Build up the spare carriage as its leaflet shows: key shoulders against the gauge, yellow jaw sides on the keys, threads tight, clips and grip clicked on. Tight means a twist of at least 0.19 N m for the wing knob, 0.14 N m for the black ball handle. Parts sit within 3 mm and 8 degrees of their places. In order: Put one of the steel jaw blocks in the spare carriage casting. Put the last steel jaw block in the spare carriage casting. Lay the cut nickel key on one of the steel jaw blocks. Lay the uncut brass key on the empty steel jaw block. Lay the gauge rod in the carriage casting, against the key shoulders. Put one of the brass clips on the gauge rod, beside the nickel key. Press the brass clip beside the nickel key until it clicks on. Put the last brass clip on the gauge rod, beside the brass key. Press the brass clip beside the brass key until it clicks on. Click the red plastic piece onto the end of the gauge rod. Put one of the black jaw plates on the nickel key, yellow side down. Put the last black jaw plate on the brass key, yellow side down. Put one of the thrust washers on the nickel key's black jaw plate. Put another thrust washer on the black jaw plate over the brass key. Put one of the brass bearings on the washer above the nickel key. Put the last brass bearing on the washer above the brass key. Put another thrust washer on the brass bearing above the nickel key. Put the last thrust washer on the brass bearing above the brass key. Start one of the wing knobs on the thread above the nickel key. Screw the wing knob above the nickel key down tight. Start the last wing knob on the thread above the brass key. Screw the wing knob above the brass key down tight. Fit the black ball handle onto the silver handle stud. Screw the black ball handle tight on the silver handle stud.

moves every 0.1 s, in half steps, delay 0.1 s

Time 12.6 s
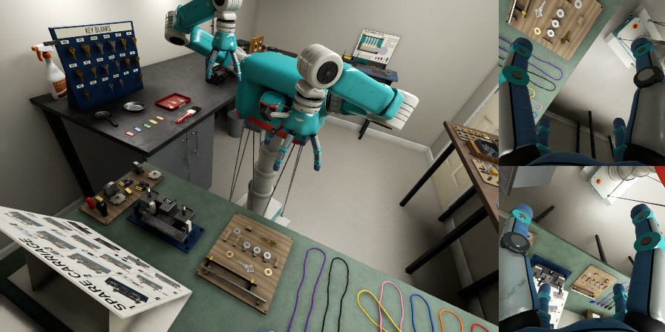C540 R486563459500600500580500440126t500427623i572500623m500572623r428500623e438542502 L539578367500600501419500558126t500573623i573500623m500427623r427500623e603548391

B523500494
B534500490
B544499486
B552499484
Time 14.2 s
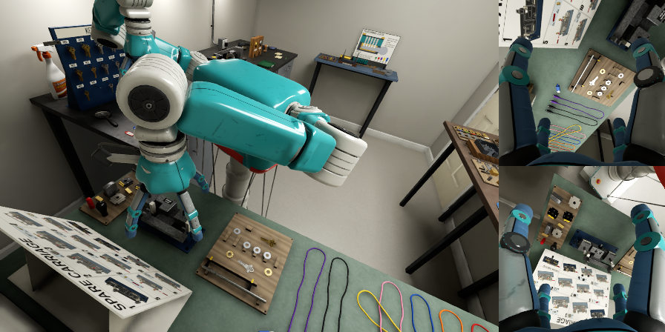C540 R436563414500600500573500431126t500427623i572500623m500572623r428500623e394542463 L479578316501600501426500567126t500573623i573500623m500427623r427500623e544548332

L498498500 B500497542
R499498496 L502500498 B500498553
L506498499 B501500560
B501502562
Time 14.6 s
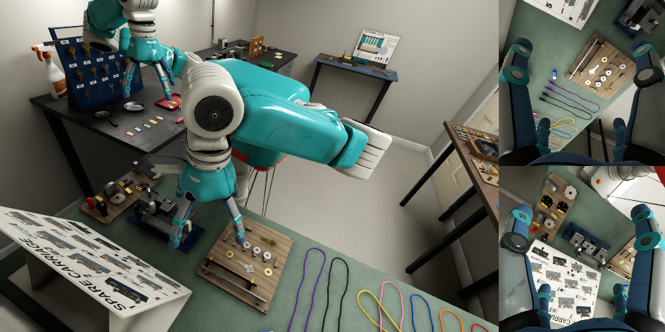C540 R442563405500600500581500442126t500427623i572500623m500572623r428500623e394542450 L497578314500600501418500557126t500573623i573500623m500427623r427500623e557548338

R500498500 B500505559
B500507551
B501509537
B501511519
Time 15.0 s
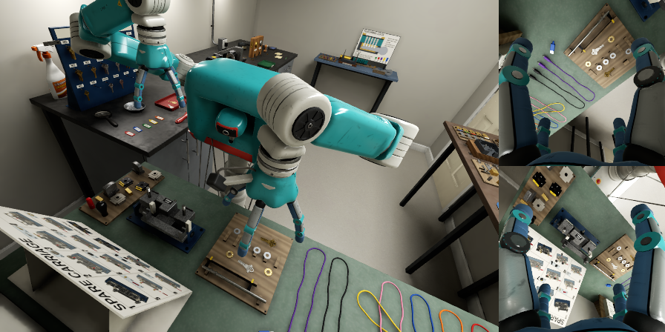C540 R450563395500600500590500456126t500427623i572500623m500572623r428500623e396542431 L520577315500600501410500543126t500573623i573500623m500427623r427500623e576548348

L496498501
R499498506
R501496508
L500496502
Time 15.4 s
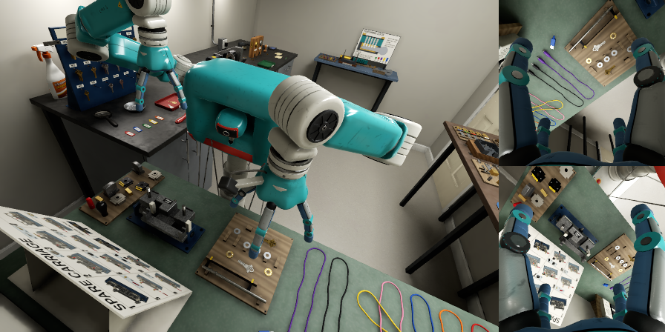C540 R451563394500600500590500457126t500427623i572500623m500572623r428500623e396542427 L522578315500600501409500541126t500573623i573500623m500427623r427500623e580548350

hold
L500498500
hold
hold
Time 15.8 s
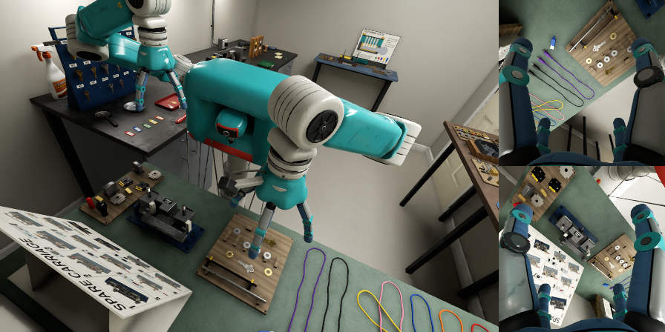C540 R451563394500600500590500457126t500427623i572500623m500572623r428500623e396542427 L522578315500600501409500541126t500573623i573500623m500427623r427500623e579548350

hold
B500500500
hold
R502500498498502498500
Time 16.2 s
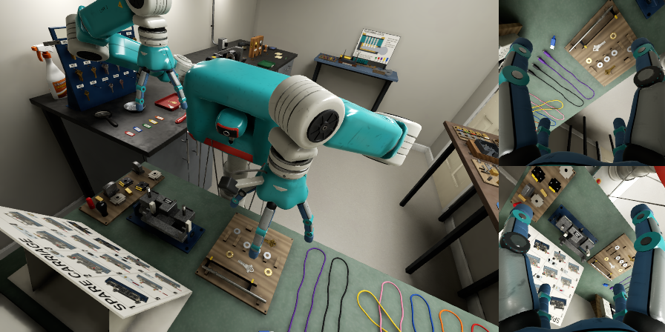C540 R451563394500600500590500457126t500427623i572500623m500572623r428500623e396542427 L522578315500600501409500541126t500573623i573500623m500427623r427500623e579548351

R502502490493508497500
R503506481490512498500
R506510473485516496500
R506512463481518493500
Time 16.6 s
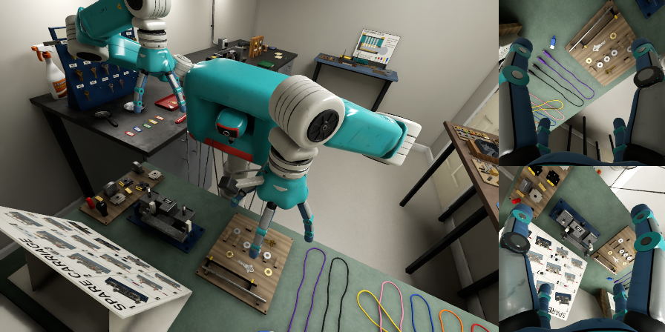C540 R452564390501600494587496452126t500427623i572500623m500572623r428500623e396543427 L522578315500600501409500541126t500573623i573500623m500427623r427500623e579548351

R505512455474522490500
R502512447470524488500e485508508
R501512441468526487500e485506510
R502508435463526485500e485512508
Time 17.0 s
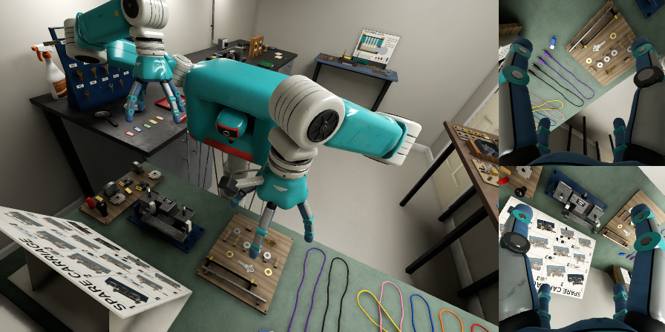C540 R452567381506597477579482441126t500427623i572500623m500572623r428500623e393545427 L522578315500600501409500541126t500573623i573500623m500427623r427500623e579548351

R501504429459526482500e485516506
R501498425456524478500e481516509
R499492427454522477500e481516511
R500486431450516477500e481518511
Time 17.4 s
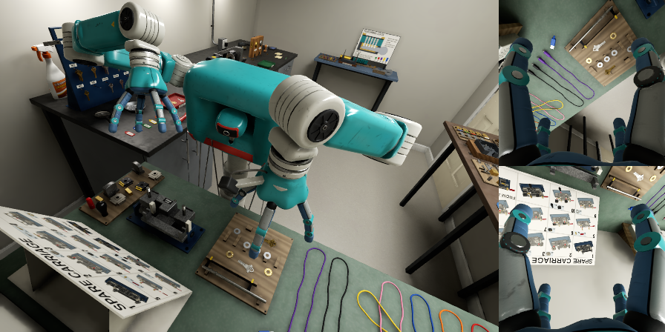C540 R453568362511582445560450438126t500427623i572500623m500572623r428500623e390547429 L522578315500600501409500541126t500573623i573500623m500427623r427500623e579548351

R504480435448510476500e480518513
R510474444447504474500e478522514
R516470457449496471500e478526514
R522466472449488473500e478522516
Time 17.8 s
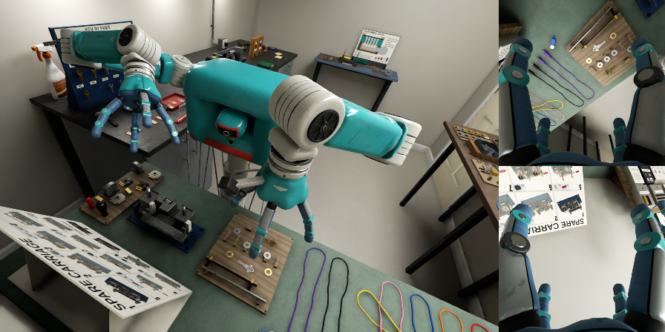C540 R454563347520552417544420460126t500427623i572500623m500572623r428500623e386551431 L522578315500600501409500541126t500573623i573500623m500427623r427500623e579548351

R531464489450478475500e478522517
R542458510452470479500e481514519
R551456529457464484500e483510519
R558460548460456490500e486508516
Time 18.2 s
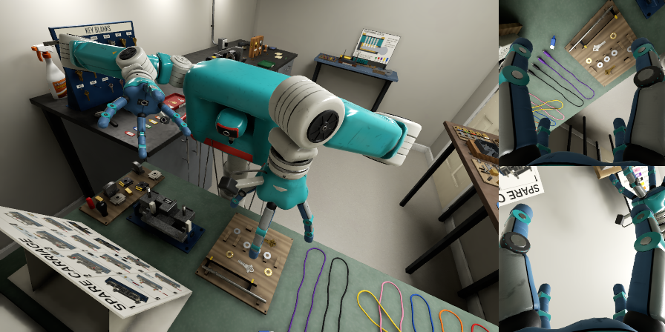C540 R462555346542516411532405499126t500427623i572500623m500572623r428500623e382555435 L522578315500600501409500541126t500573623i573500623m500427623r427500623e579548351

R562476563465450495500e483508519
R563496579474446502500e485506519
R559518592481442511500e487508518
R552540599489442518500e487508518
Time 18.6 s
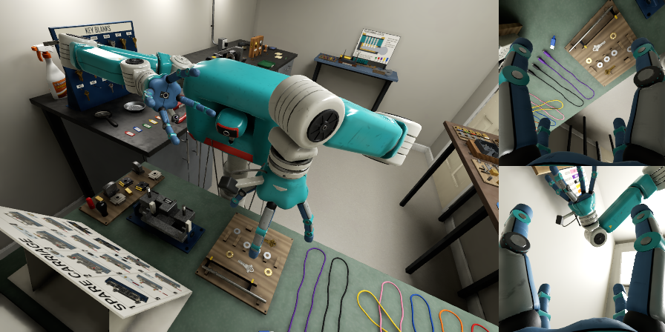C540 R476551361573497432525408531126t500427623i572500623m500572623r428500623e379556439 L522578315500600501409500541126t500573623i573500623m500427623r427500623e579548351

R540562603494442525500e487506518
R528580605501446532500e489504518
R512598601506450542500e489506518
R494606594510456549500e487506518
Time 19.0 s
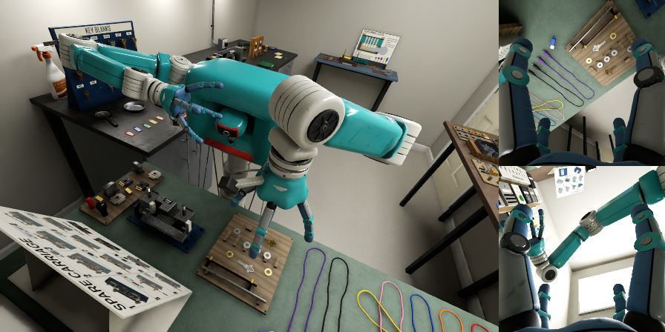C540 R484567384594513467527414543126t500427623i572500623m500572623r428500623e376557443 L522578315500600501409500541126t500573623i573500623m500427623r427500623e579548351

R475612587512462553500e489504518
R460614579513470557500e491502518
R446610567513478559500e492504515
R434604555513484559500e492500515
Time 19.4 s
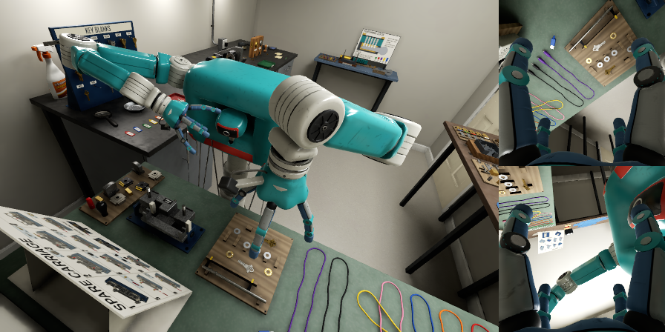C540 R477593403585552494548425545126t500427623i572500623m500572623r428500623e373559447 L522578315500600501409500541126t500573623i573500623m500427623r427500623e579548351

R424594546511490559500e496500513
R421582536509494557500e496502511
R417570527507498556500e494504511
R418560521504502552500e496500511
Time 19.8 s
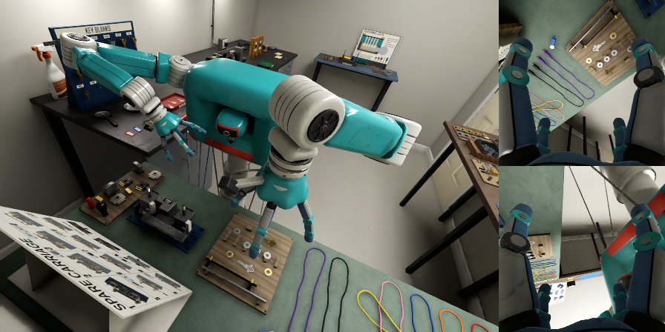C540 R460614412556583504573448544126t500427623i572500623m500572623r428500623e371559451 L522578315500600501409500541126t500573623i573500623m500427623r427500623e579548351

R422548516501506548500e496498511
R425536512499506545500e497500509
R432526508498506541500e497500507
R440518505497508535500e501500504
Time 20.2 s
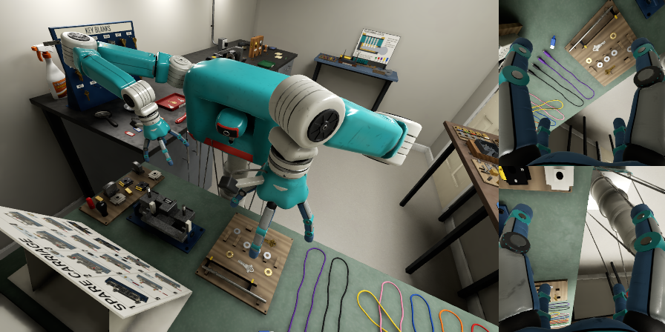C540 R442625415524597504588476540126t500427623i572500623m500572623r428500623e370560454 L522578315500600501409500541126t500573623i573500623m500427623r427500623e579548351

R450512504496508529500e499504504
R458508502497506523500
R468504503499506518500
R478502501498504514500
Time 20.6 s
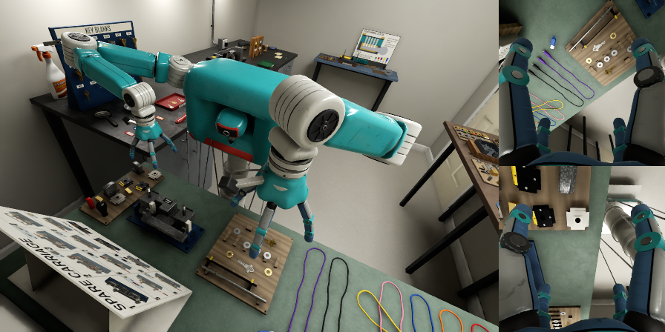C540 R432628415506600501593494536126t500427623i572500623m500572623r428500623e370560455 L522578315500600501409500541126t500573623i573500623m500427623r427500623e579548351

R490500502
R496498503498500502500
hold
hold
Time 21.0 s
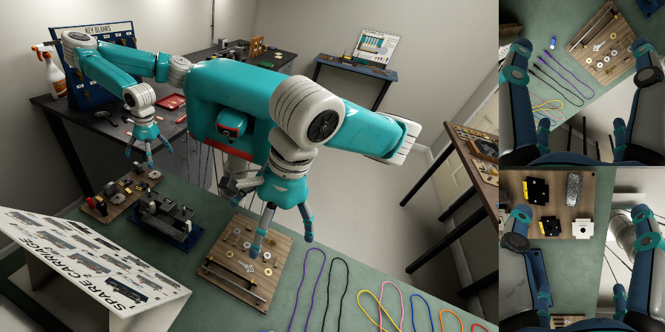C540 R428628415500600500594500534126t500427623i572500623m500572623r428500623e370560455 L522578315500600501409500541126t500573623i573500623m500427623r427500623e579548351

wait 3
R503496504
hold
R502496502
hold
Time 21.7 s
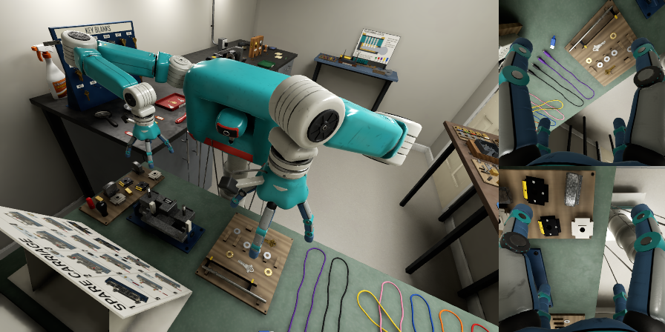C540 R428628416500600500594500534126t500427623i572500623m500572623r428500623e370559456 L522578315500600501409500541126t500573623i573500623m500427623r427500623e579548351

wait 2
Ri504500498r496500498
Ri512500494r488500494
Ri512500494r488500494
Ri518500488r482500488
Ri515500489r485500489
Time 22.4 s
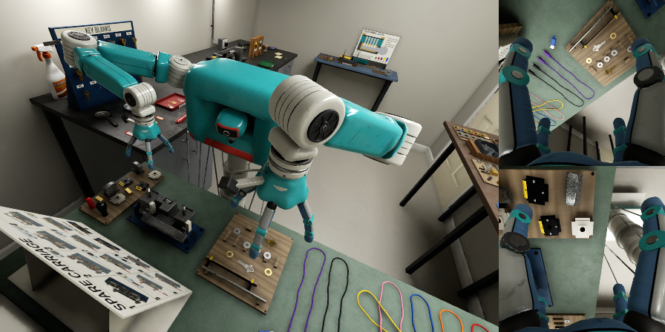C540 R428628416500600500594500534126t500427623i583500618m500572623r417500618e370559455 L522578315500600501409500541126t500573623i573500623m500427623r427500623e579548351

hold
hold
hold
R500502502t500504500m500496500 L501488504500494500500
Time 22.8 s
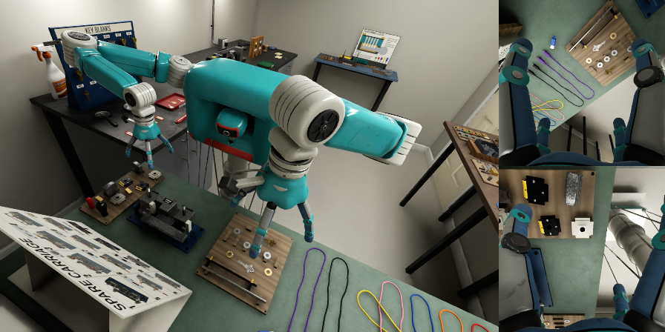C540 R428628416500600500594500534126t500427623i595500609m500572623r405500609e370559455 L522578315500600501409500541126t500573623i573500623m500427623r427500623e579548351

R500508502t500512500m500488500 L499488508500484500500e503484508
R500512502 L497534519500460500500e519496505
R500512502t500510500m500489500 L496590525500438500500
R502510500t500507500m500490500 L496618529500428500500
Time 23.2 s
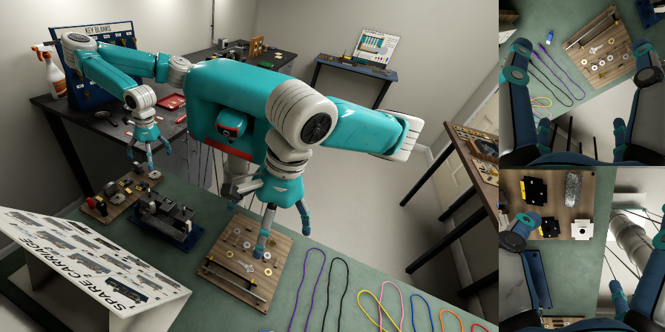C540 R428630416500600500594500534110t500438623i596500609m500561624r404500609e370561455 L521583317500600501402500521126t500573623i573500623m500427623r427500623e581547351

R502510500t500506500m500489500 L494620529500426500500
R500512502t500505500m500489500 L493620531500426502500
R498514502t500506500m500489500 L493620531498426502500
R500516502t500507500m500489500 L495620531500424500500
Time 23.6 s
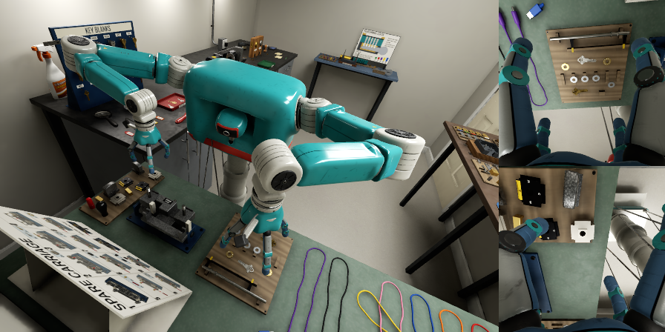C540 R428633416500600500594500534091t500445623i596500609m500550624r404500609e370562454 L520610324500600501406500466126t500573623i573500623m500427623r427500623e587556350

R502518502t500508500m500489500 L494618529500426500500
R500518502t500508500m500489500 L494608527500432500500
R500516500t500508500m500495500 L496594525500442502500
R500516500t500507500m500495500 L498570516500462502500
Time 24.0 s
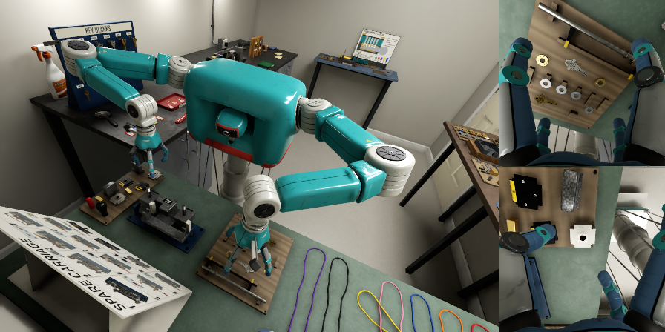C540 R428637416500600500594500534072t500453623i596500609m500539624r404500609e369565454 L519632329500600501432501427126t500573623i573500623m500427623r427500623e587567348

R500514502t500510500 L499546508498482500500
R500510502t500508498i500500501m500484496r500500501 L498520502
R500506502500502500500t500503500i501500500m500498500r499500500 L500504502500498500500
R500506502t500506499i500500501m500492498r500500501
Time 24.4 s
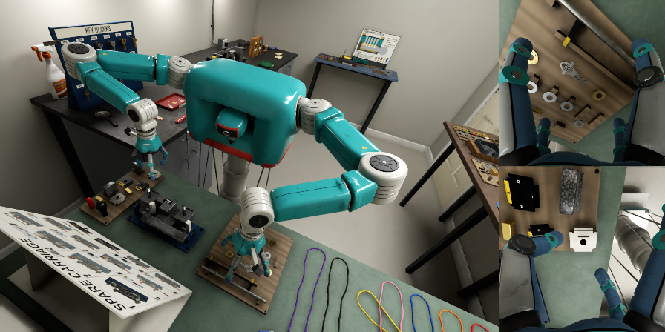C540 R428641415500600500594500534051t500465623i596500608m500529622r404500608e369568453 L518644331500600500446500416126t500573623i573500623m500427623r427500623e586572347

R500506502500500500500t500501501m500506501
R500506502
R500506500
Ri501500499r499500499
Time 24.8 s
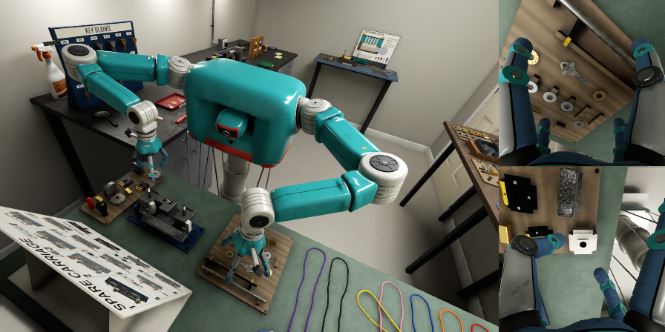C540 R428643416500600500594500534051t500467623i596500609m500531623r404500609e369569453 L519644331500600500447500415126t500573623i573500623m500427623r427500623e586572347

hold
L500496502
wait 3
L500496502
L500494502
hold
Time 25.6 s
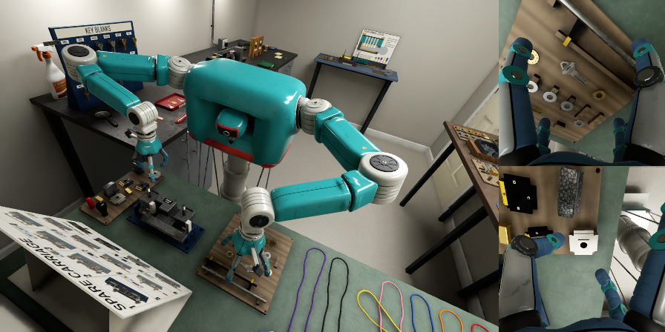C540 R428643415500600500594500534054t500466623i597500608m500533623r403500608e369569452 L518644331500600500447500415126t500573623i573500623m500427623r427500623e586572347

hold
hold
R505514503
R507532503
R505540503
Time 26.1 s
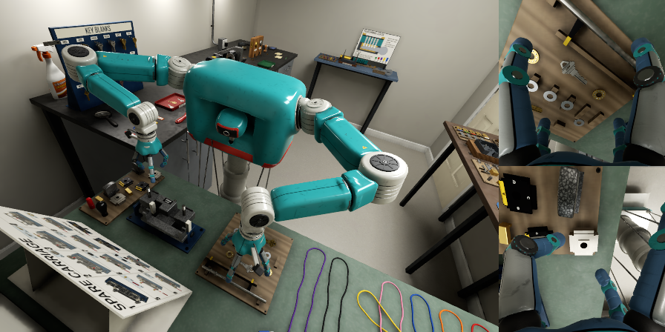C540 R428644416500600500594500534054t500466623i597500608m500533623r403500608e369570452 L518643331500600500447500415126t500573623i573500623m500427623r427500623e586572347

R502540502
R502530502
R500520502
R500508502
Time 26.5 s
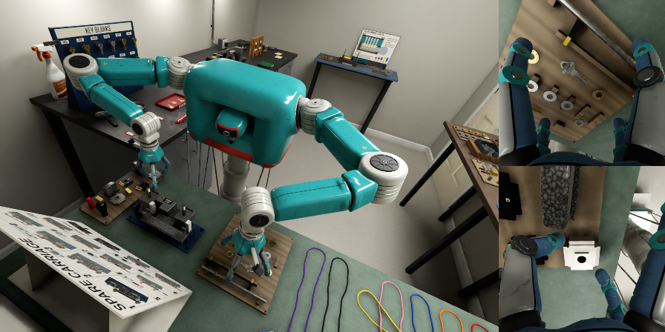C540 R429653416500600500594500534054t500466623i597500608m500533623r403500608e370576450 L518643331500600500447500415126t500573623i573500623m500427623r427500623e586572347

hold
hold
Rt500506500m500495500
hold
Rt500506500
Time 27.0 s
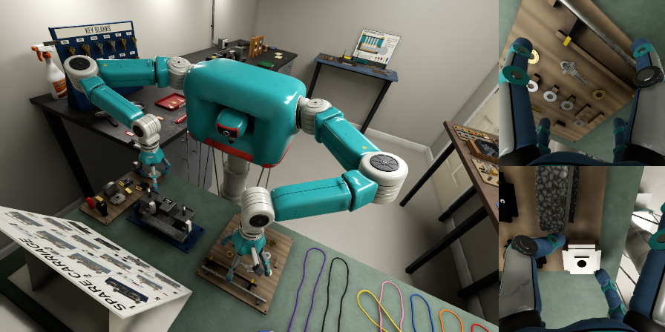C540 R429654416500600500594500534053t500467623i597500608m500533623r403500608e370577450 L518643331500600500447500415126t500573623i573500623m500427623r427500623e586572347

Rt500506500m500495500
Rt500501499m500495500
Rt500502499m500499500
Rt500505498i498500501m500494498r502500501
Rt500510497i495500504m500489496r505500504
Rt500511496i495500504m500486495r505500504
Ri495500504r505500504
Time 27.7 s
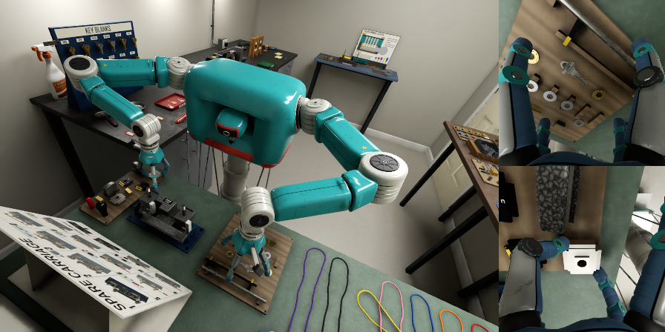C540 R429654416500600500594500534041t500473623i594500610m500528623r406500610e370577450 L518643331500600500447500415126t500573623i573500623m500427623r427500623e586572347

Ri495500504m500486495r505500504
Ri495500504r505500504
Ri494500504r506500504
Ri494500504r506500504
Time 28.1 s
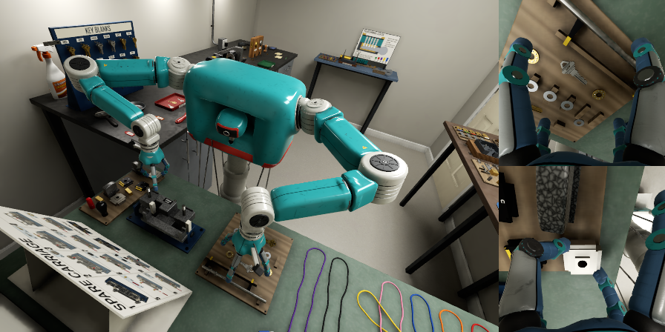C540 R429654416500600500594500534040t500474623i590500614m500528623r410500614e370577450 L518643331500600500447500415126t500573623i573500623m500427623r427500623e586572347

Ri494500504r506500504
R502484502i494500503r506500503
R502460502i494500503r506500503e498470502 Le500502500
R507432493e504456497
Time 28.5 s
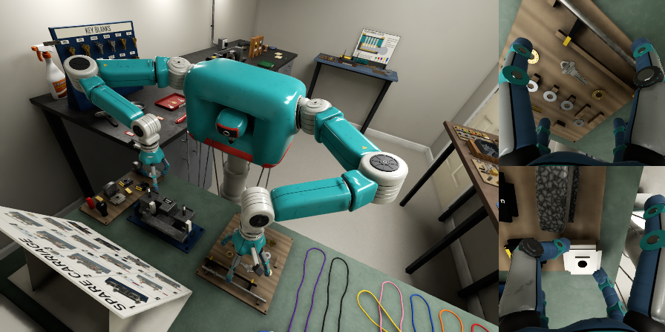C540 R429653416500600500594500534040t500474623i582500618m500527623r418500619e370577450 L518643331500600500447500415126t500573623i573500623m500427623r427500623e586572347

R519410477t500509497i495500502r505500502e510446484
R535414452e526454456
R553434423e547468422
R567454409
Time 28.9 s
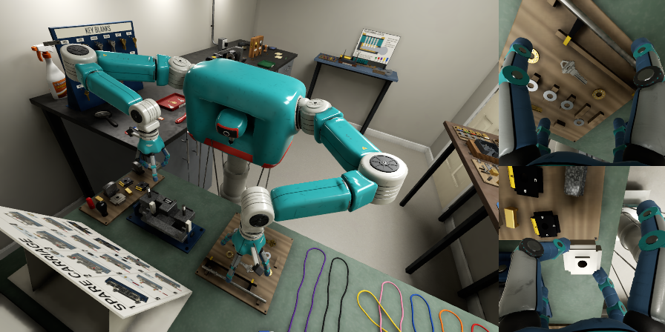C540 R433637410500600500594500534040t500474623i577500621m500527623r424500621e372566446 L518643331500600500447500415126t500573623i573500623m500427623r427500623e587572347

R570460404
R570462404500502500500
R571462406
R571462406
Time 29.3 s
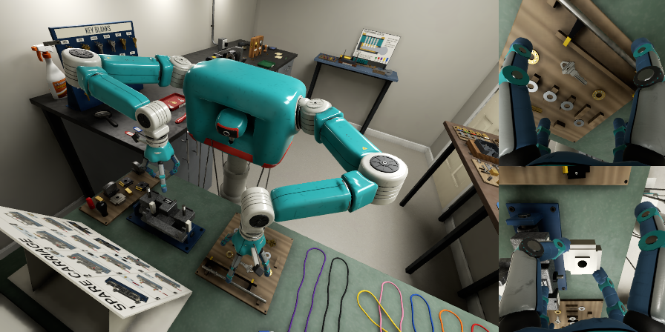C540 R448629389500600500594500533040t500474623i576500621m500527623r424500621e387564427 L518643331500600500447500415126t500573623i573500623m500427623r427500623e587572347

R570460404
R567462409
R560466418500502500500
R545480438
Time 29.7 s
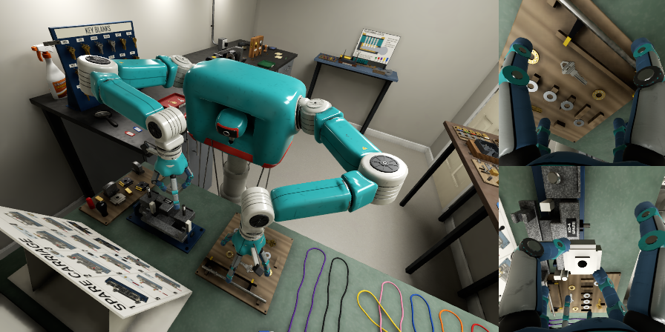C540 R461622371500600501594500533040t500474623i576500621m500527623r425500621e406562413 L518643331500600500447500415126t500573623i573500623m500427623r427500623e587572347

R525500466
R510510486
hold
R500498500
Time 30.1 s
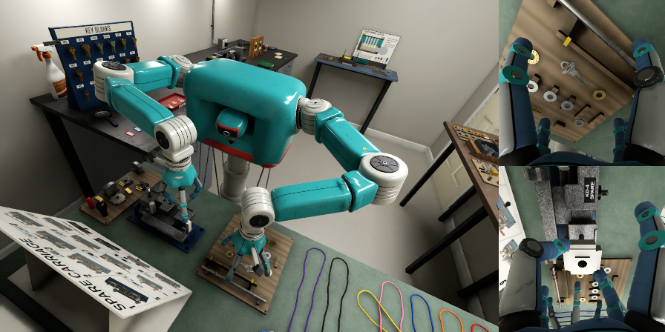C540 R469620359500600501595500532040t500474623i575500621m500527623r425500621e417563408 L518643331500600500447500415126t500573623i573500623m500427623r427500623e587572347

hold
hold
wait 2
Li504500498r496500498
Li511500494r489500494
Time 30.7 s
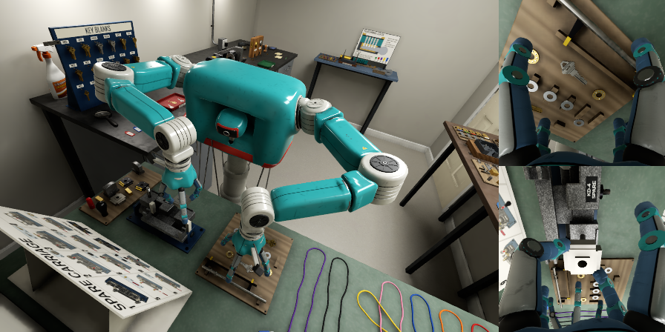C540 R469621359500600501595500532040t500474623i575500621m500527623r425500621e417563408 L518643331500600500447500415126t500573623i573500623m500427623r427500623e587572347

Li516500491r484500491
Li519500488r481500488
hold
Li509500493r491500493
